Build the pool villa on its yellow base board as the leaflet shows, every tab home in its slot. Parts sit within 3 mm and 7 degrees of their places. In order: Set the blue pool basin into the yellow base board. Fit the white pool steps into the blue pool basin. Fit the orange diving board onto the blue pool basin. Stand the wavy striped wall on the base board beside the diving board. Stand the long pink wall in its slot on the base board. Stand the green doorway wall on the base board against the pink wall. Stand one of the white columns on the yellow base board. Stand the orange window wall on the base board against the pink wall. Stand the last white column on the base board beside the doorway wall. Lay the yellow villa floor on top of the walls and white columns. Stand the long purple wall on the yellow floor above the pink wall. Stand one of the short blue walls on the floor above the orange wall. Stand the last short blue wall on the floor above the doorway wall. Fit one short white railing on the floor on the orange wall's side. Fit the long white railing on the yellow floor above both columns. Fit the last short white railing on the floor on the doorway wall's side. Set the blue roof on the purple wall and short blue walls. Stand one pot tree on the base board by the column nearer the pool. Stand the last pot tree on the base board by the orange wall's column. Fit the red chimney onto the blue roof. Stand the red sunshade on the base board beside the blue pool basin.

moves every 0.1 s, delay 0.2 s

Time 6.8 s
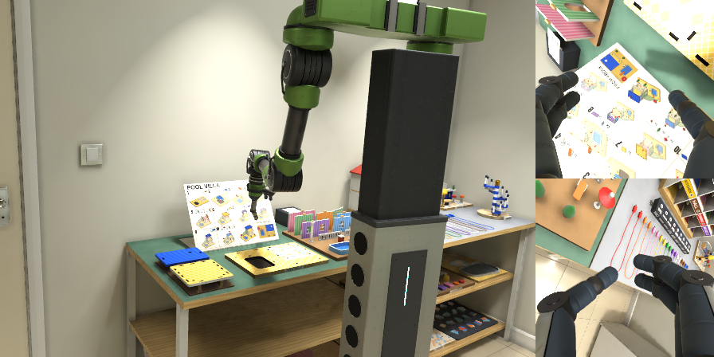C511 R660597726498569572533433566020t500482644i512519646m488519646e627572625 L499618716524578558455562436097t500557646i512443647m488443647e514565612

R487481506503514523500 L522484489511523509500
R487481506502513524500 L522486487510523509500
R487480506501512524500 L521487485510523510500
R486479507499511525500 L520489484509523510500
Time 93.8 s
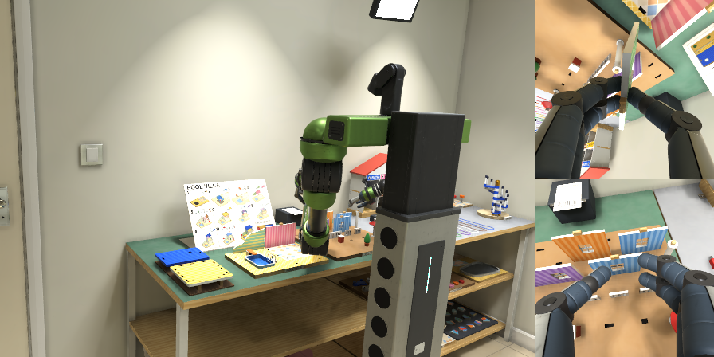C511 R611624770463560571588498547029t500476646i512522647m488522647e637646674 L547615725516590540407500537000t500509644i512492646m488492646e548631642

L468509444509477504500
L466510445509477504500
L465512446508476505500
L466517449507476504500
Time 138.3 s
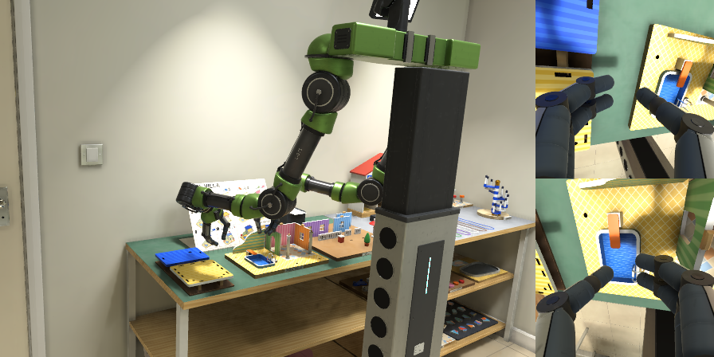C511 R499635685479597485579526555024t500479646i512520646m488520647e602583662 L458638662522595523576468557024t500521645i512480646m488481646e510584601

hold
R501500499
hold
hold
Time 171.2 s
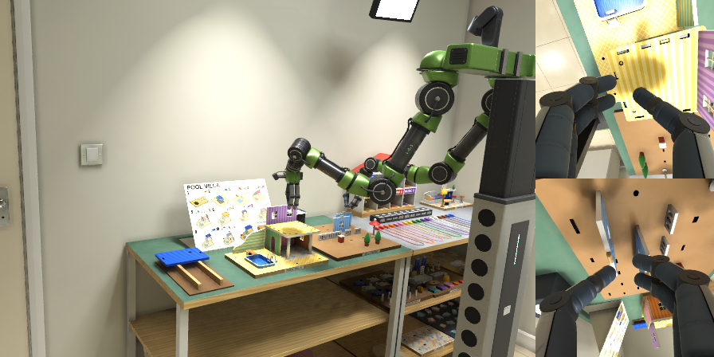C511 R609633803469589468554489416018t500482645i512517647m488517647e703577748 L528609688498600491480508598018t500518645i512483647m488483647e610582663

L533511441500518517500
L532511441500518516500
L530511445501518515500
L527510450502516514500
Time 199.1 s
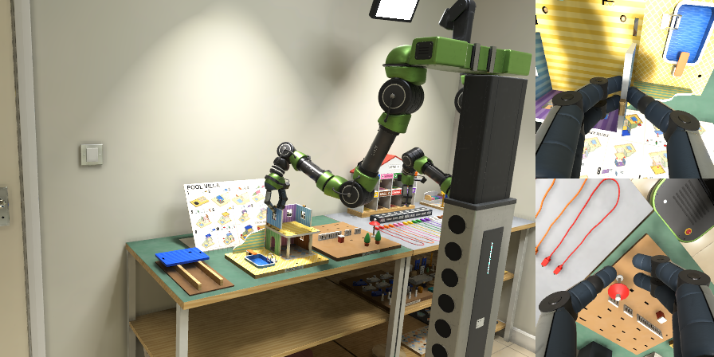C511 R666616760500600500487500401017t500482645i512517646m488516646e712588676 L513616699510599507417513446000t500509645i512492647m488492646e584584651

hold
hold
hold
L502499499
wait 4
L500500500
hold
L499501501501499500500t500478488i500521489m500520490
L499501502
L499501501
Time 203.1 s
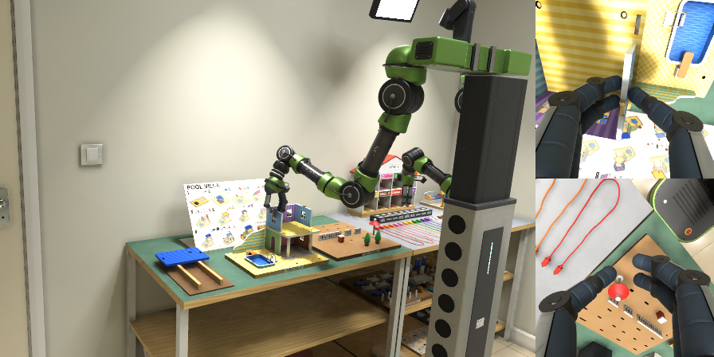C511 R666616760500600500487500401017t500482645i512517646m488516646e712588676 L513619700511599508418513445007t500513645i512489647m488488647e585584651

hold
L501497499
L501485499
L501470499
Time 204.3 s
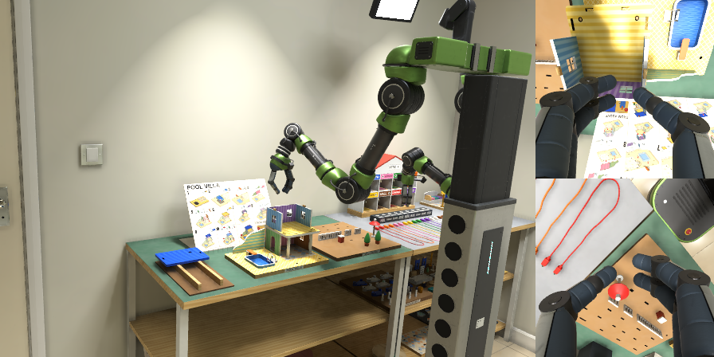C511 R666616760500600500487500401017t500482645i512517646m488516646e712588676 L519595705510599506410512458017t500518645i512483647m488483647e582582656

L556528545500524500500
L557531546500524500500
L557532546501524500500
L557533545501524499500
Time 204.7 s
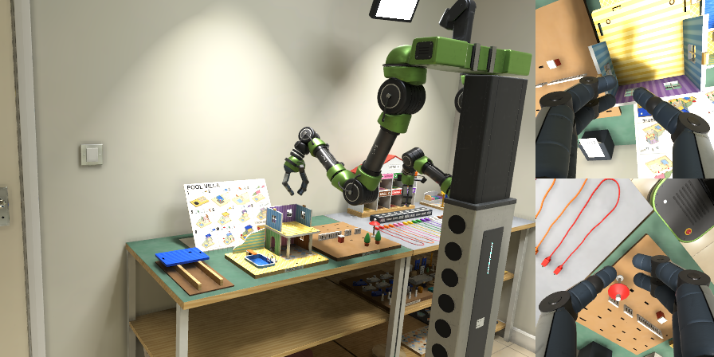C511 R666616760500600500487500401017t500482645i512517646m488516646e712588676 L536601717512599502403512481017t500518645i512483647m488483647e589584657

L557532545501524499500
L557532545500524499500
L557532545500524500500
L558533545501524500500
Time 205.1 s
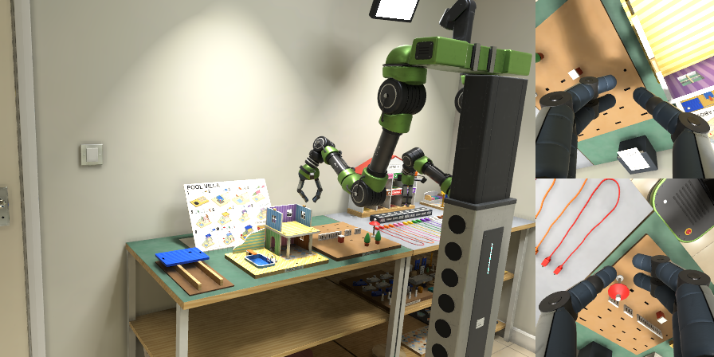C511 R666616760500600500487500401017t500482645i512517646m488516646e712588676 L554611731512599499401513506017t500518645i512483647m488483647e596585657

L558532546501524500500
L558532546501524500500
L557532546501524500500
L556532545501524500500
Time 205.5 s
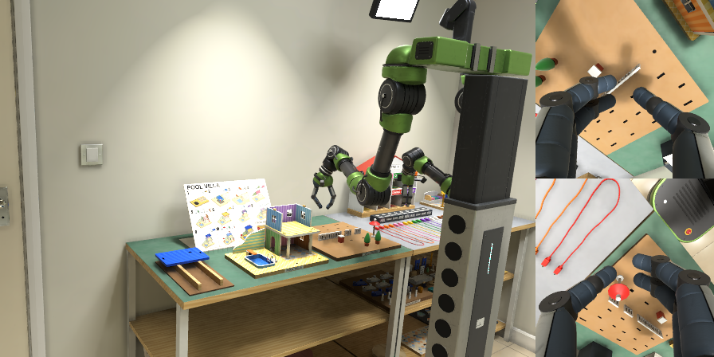C511 R666616760500600500487500401017t500482645i512517646m488516646e712588676 L571621744512599495406512530017t500518645i512483647m488483647e601585659

L557532545501525499500
L557532545501525499500
L557532545501524499500
L556532545501524500500
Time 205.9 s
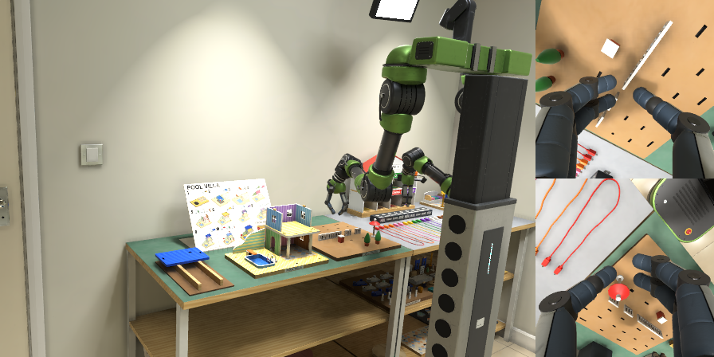C511 R666616760500600500487500401017t500482645i512517646m488516646e712588676 L589631758510599492416513553017t500518645i512483647m488483647e605583666

L556531545501524500500
L554531543501523500500
L547529537501520500500
L536527529501515500500
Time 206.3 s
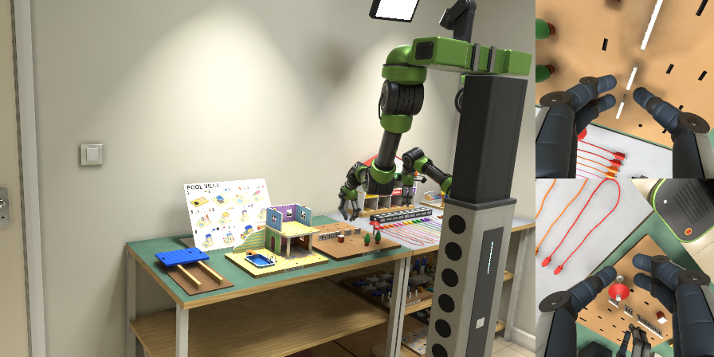C511 R666616760500600500487500401017t500482645i512517646m488516646e712588676 L606641771508599490433513573017t500518645i512483647m488483647e610578676

L523518518501510500500
hold
L504503502
hold
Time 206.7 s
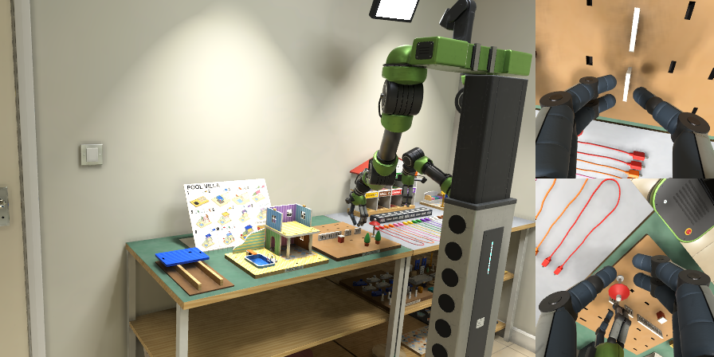C511 R666616760500600500487500401017t500482645i512517646m488516646e712588676 L618649780506599489445513583017t500518645i512483647m488483647e615570687

hold
hold
hold
hold
hold
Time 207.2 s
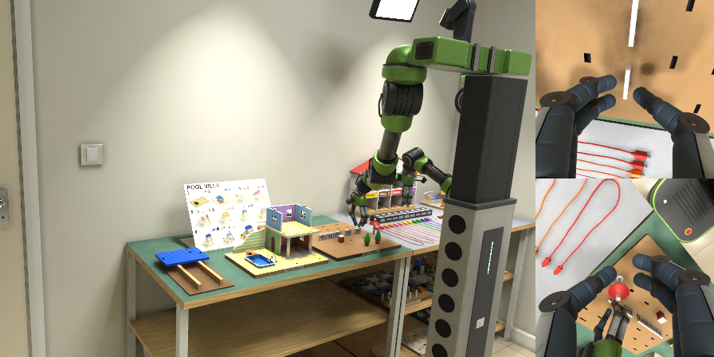C511 R666616760500600500487500401017t500482645i512517646m488516646e712588676 L618650780506599489446512584017t500518645i512483647m488483647e616569688

L499500499
hold
hold
L499499499
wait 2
L500506498
L500513497501500499500
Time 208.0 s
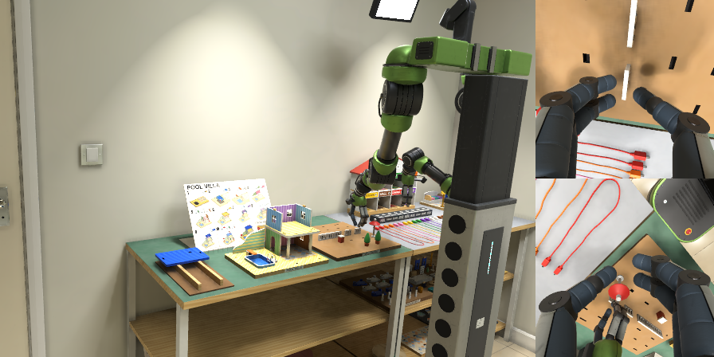C511 R666616760500600500487500401017t500482645i512517646m488516646e712588676 L618650780506599489446512583017t500518645i512483647m488483647e616569688

L500518497
L500517498t500496500i500505500m500504500
L500513499t500495500i500506500m500505500
L500508499t500495500i500506500m500505500
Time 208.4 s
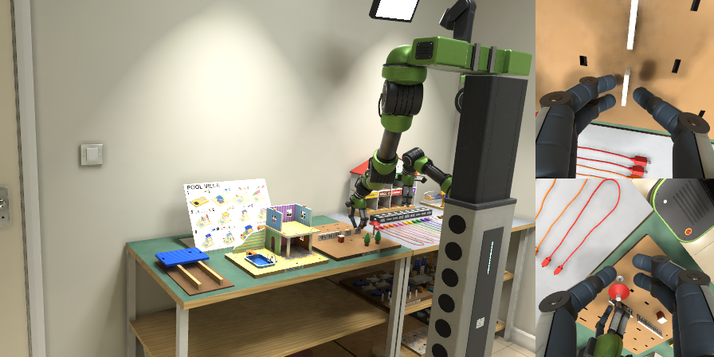C511 R666616760500600500487500401017t500482645i512517646m488516646e712588676 L618654780507599490446512583017t500518645i512483647m488483647e615569689

Lt500495500i500506499m500505500
L500500498t500495500i500506499m500505500
L500496498t500495500i500506500m500505500
L500494498t500497500i500502500m500506500
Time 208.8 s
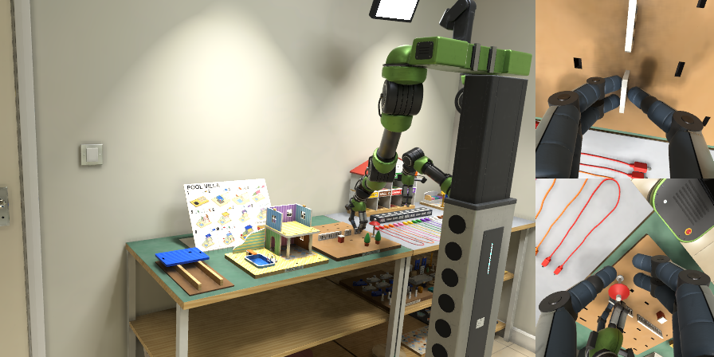C511 R666616760500600500487500401017t500482645i512517646m488516646e712588676 L618657780507599490446512584005t500511645i512490647m488489647e616568690

L500492498t500497499i500502499m500503499
L500490498t500491495i500507496m500507496
L500487499t500485492i500512494m500510494
L500487499t500484491i500512494m500511494
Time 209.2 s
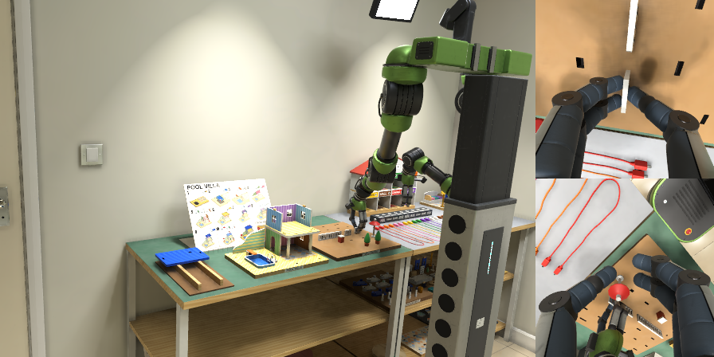C511 R666616760500600500487500401017t500482645i512517646m488516646e712588676 L618655780507599490446512584001t500510646i512492647m488492647e616568689

L499489499t500485493m500512495
hold
L499497498i500512495
hold
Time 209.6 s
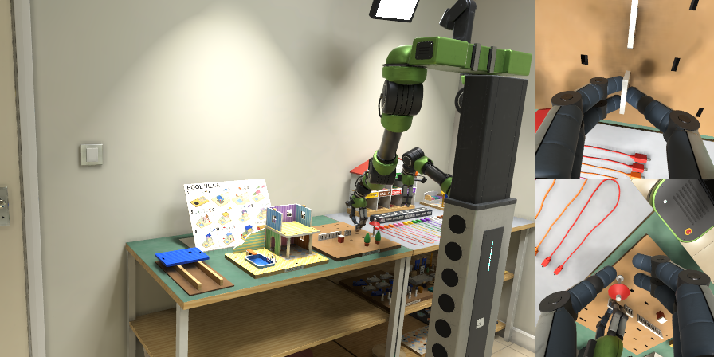C511 R666616760500600500487500401017t500482645i512517646m488516646e712588676 L618652780507599490446512584000t500508644i512492646m488492646e615570688

hold
L500485493500497500500
L499472486500493500500
L498463472500487500500
L496464459500482500500
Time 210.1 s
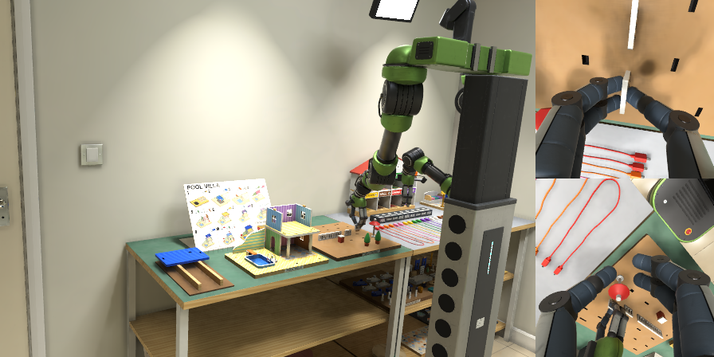C511 R666616760500600500487500401017t500482645i512517646m488516646e712588676 L618651779507599490446512583000t500508645i512492646m488492646e615570687

L495471447499478500500
L495478440499475500500
L495484436499474500500
L495488434499474500500
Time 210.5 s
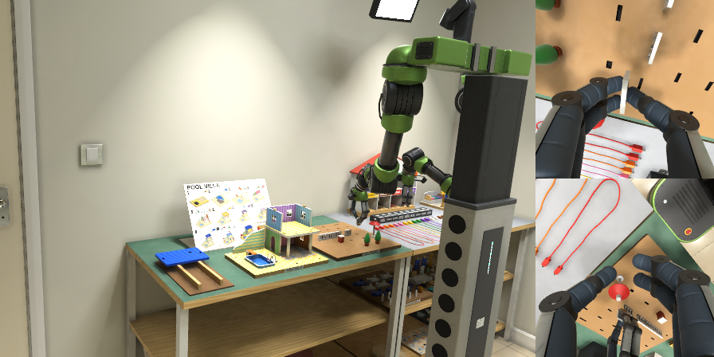C511 R666616760500600500487500401017t500482645i512517646m488516646e712588676 L617641770508599492434512574000t500508645i512492646m488492646e614578676

L495490433499474500500
L494491433499474500500
L491491434499474500500
L487491435499474500500
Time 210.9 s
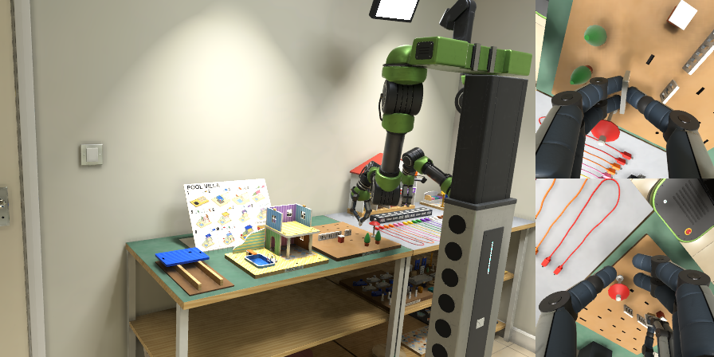C511 R666616760500600500487500401017t500482645i512517646m488516646e712588676 L615636751511599494416512554000t500508645i512492646m488492646e613585659

L479490438499474500500
L470490443499474500500
L461490450499474500500
L453490458499474500500t500487494i500513494
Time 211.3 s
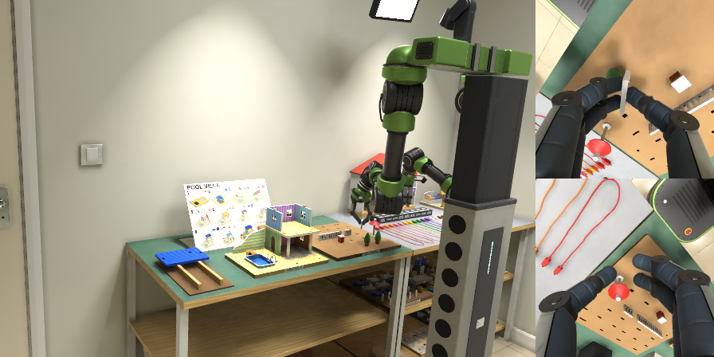C511 R666616760500600500487500401017t500482645i512517646m488516646e712588676 L610634732512599497405512529000t500508645i512492646m488492646e611589644

L446490466499475500500
L442491472499475500500
L440491476499475500500
L440491477499474501500
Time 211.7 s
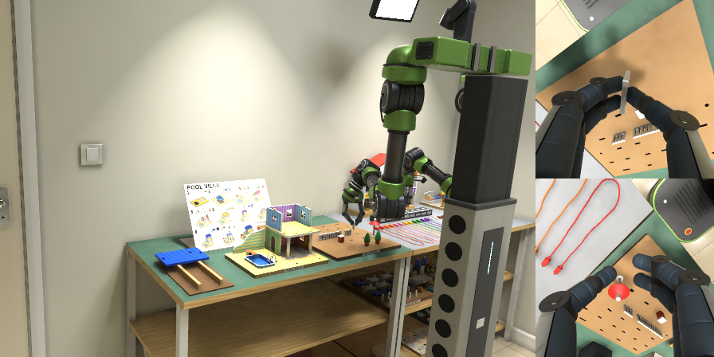C511 R666616760500600500487500401017t500482645i512517646m488516646e712588676 L597631719513599500401513502000t500508645i512492646m488492646e609590634

L439491478499474501500
L439491479499474501500
L439491479499475501500
L442492480499476500500
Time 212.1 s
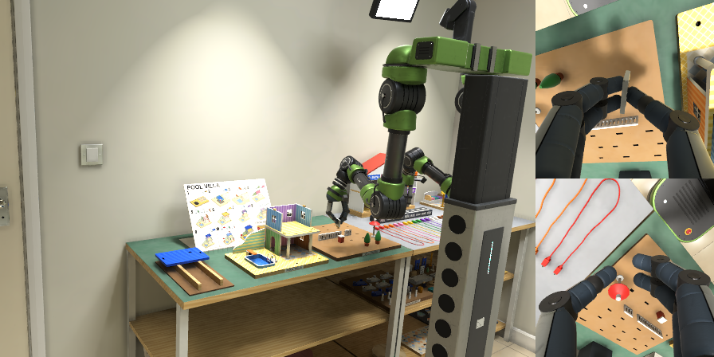C511 R666616760500600500487500401017t500482645i512517646m488516646e712588676 L578628713513599503404513476000t500508645i512492646m488492646e608590634

L452498483499480501500
L465503487500485501500
L479505492500491501500
hold
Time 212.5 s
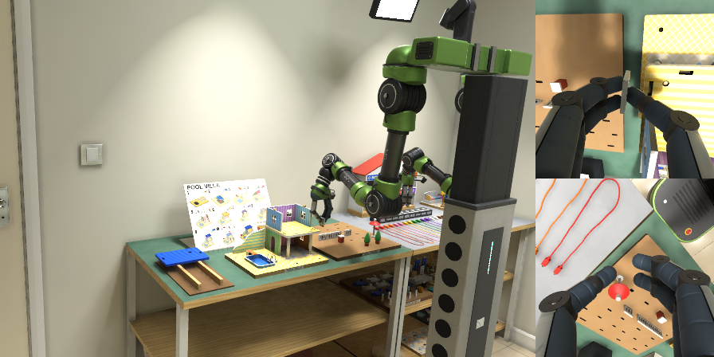C511 R666616760500600500487500401017t500482645i512517646m488516646e712588676 L560626708512599505413513452000t500508645i512492646m488492646e605590638

hold
hold
hold
hold
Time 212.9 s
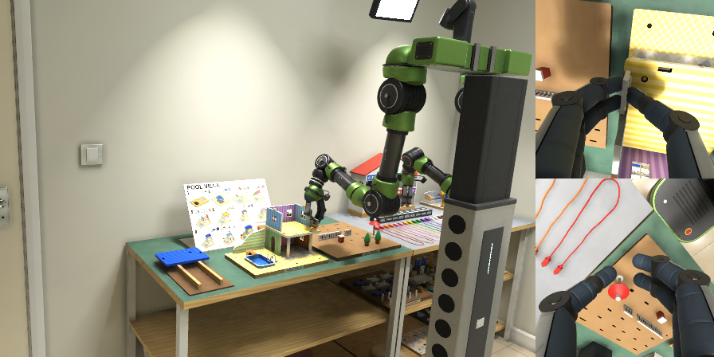C511 R666616760500600500487500401017t500482645i512517646m488516646e712588676 L555627706511599506417513446000t500508645i512492646m488492646e604589639

hold
L501500499
L502500500
hold
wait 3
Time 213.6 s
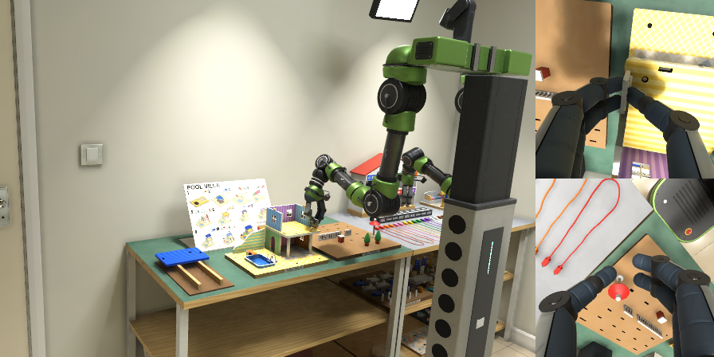C511 R666616760500600500487500401017t500482645i512517646m488516646e712588676 L555627706511599506417512446000t500508645i512492646m488492646e604589639

L500500499
L499500499499500500500
L498501499499500499500
L497502500498500499500
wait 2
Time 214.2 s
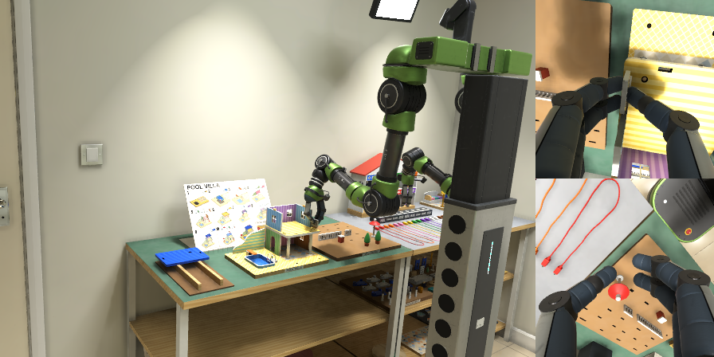C511 R666616760500600500487500401017t500482645i512517646m488516646e712588676 L555628706511599505417512445000t500508645i512492646m488492646e604589639

L500502499
L500503499
L501505499
L501507499
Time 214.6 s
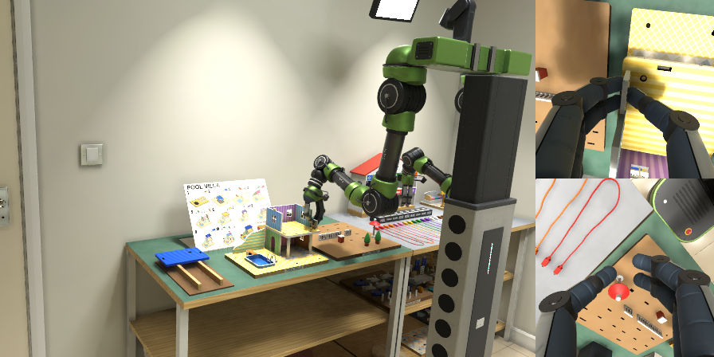C511 R666616760500600500487500401017t500482645i512517646m488516646e712588676 L554628707512599504417512445000t500508645i512492646m488492646e603589640

L501507499
L501508500
L501508500
hold
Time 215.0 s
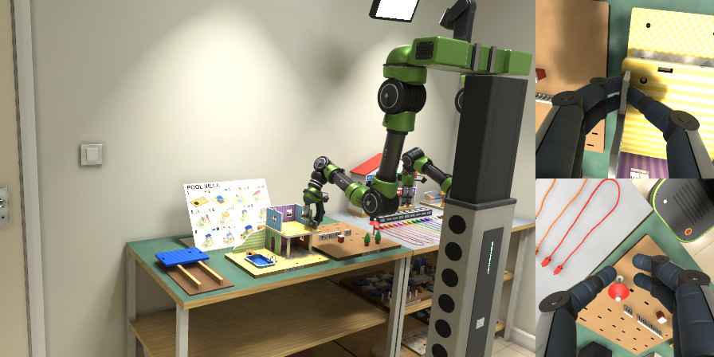C511 R666616760500600500487500401017t500482645i512517646m488516646e712588676 L554630706512599504417512445000t500508645i512493646m488492646e603589640

hold
hold
R486505498499497500500 L501501499
R470511497499493500500 L500500498t500491496i500510496m500509496
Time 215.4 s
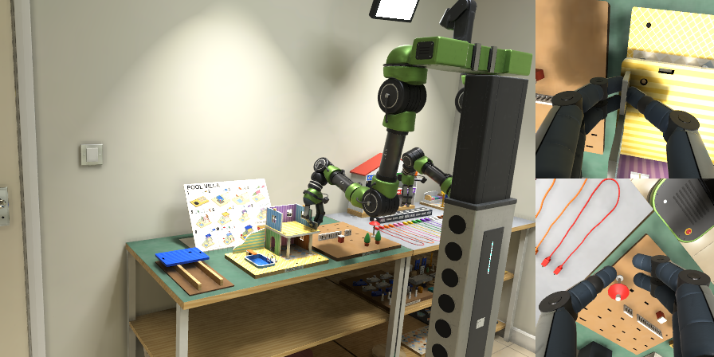C511 R666616760500600500488500401017t500482645i512517646m488516646e712588676 L554631707512599504417512445000t500508645i512493646m488492646e603589640

R452517495498489500500 Lt500497499i500504499m500503499
R440521494498486500500 L500500498t500501500i500499500m500499500
R434523493497484500500 Lt500502500i500498500m500498500
R431524492497484500500 Lt500503500i500497500m500497500
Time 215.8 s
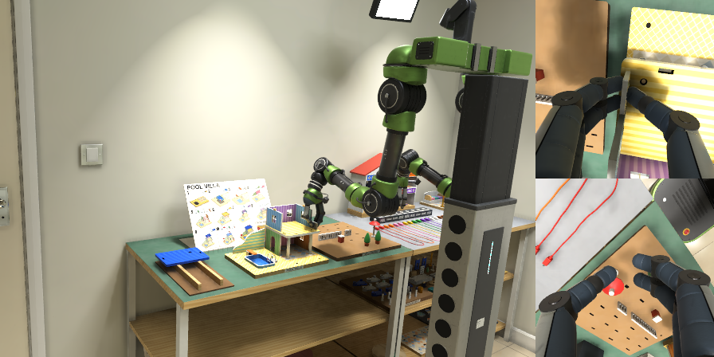C511 R657620760500600499494499400017t500482645i512517646m488516646e711589679 L554631706512599504417512445000t500509645i512492647m488492647e603589640

R431524492497484500500 Lt500504500i500496500m500496500
R431524492497484500500 Lt500507500i500493500m500493500
R431524492497484500500
R430524492497483501500 L501497500
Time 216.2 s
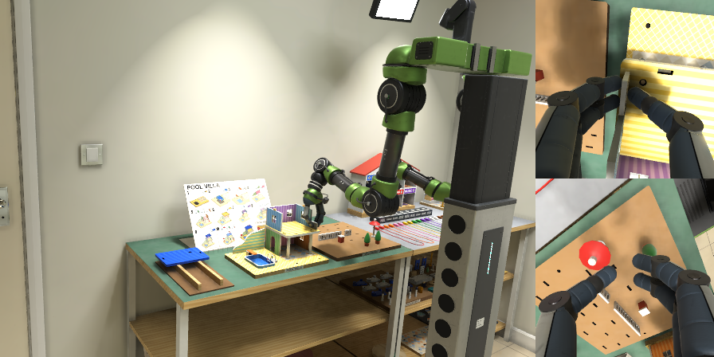C511 R636627759501600496511496401017t500482645i512517646m488516646e704590688 L554631706512599504417512445007t500513645i512488647m488488647e604589640

R430524492497483501500 L501487499
R430525492497483500500 L500475497t500501501
R431525492498484500500 L498468486501501501500
R431524492498484500500 L495469471500502502500
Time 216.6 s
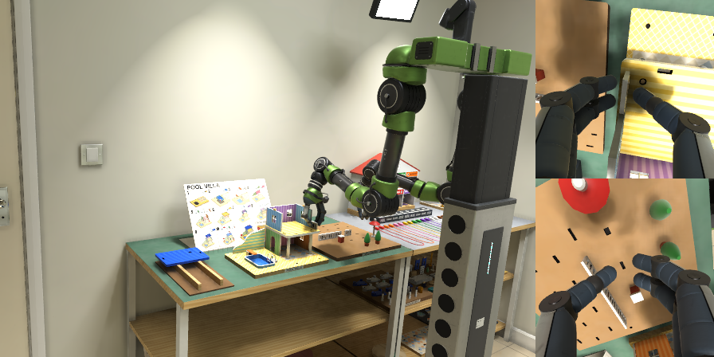C511 R615635757503600493528493404017t500482645i512517646m488516646e692589697 L554630706512599504417512445017t500517645i512483647m488483647e604589640

R432523492498484500500 L492476453500503502500
R435523492498485500500 L489483440499503502500
R445523493498487500500 L487489431498503502500
R458521495498490500500 L486493427498503502500
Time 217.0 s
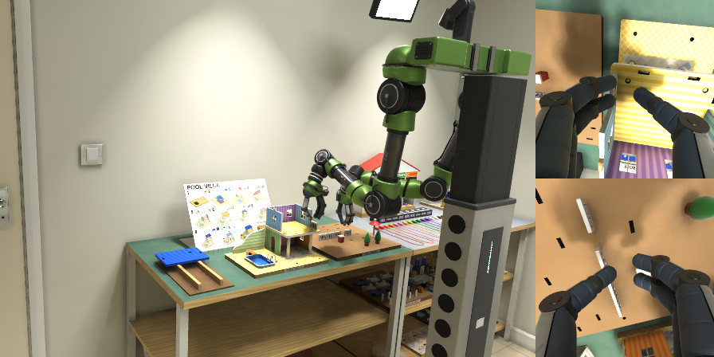C511 R594643756505599491544490411017t500482645i512517646m488516646e677586704 L552621698510599504416511447018t500518646i512483647m488483647e605590637

R474515497499494500500 L484495427498503503500
L482495428499504503500
L478495430499504503500
R500501500 L472495431499504503500
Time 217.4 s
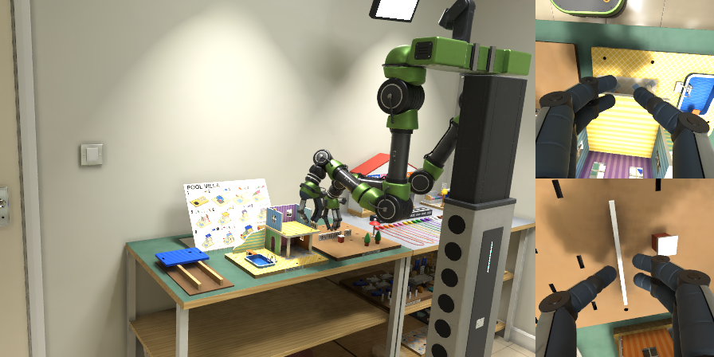C511 R581649755507599490553488416017t500482645i512517646m488516646e664581708 L546619676509600503414509450018t500518646i512483647m488483647e612590626

L465496435498504503500
L458496439498504504500
L452496443
L449496445498503504500
